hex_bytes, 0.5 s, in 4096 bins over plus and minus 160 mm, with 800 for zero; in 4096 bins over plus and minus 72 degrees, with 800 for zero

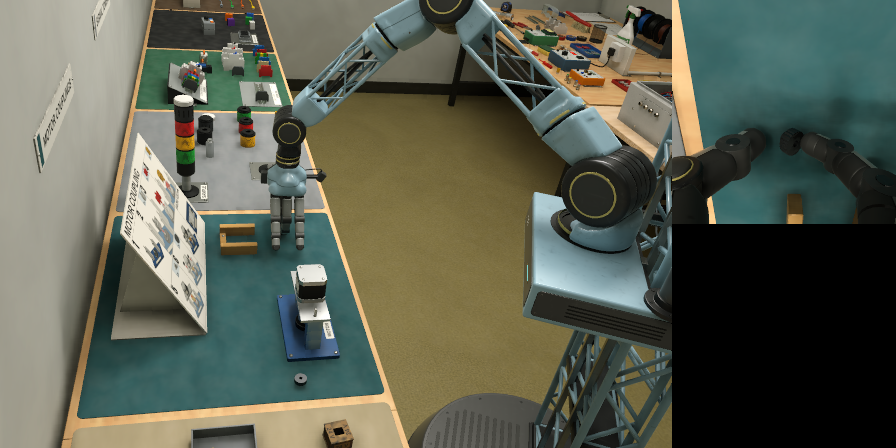R -47 902 1365, 0 100 0, 16 0 -99, 31, tips 0 -29 175, 30 119 162, 0 26 178, -30 122 160. Camera 930, 6 55 83, 99 -10 0

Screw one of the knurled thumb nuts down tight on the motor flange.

801800825800800800C3180080080080081B7F4800800800800800800
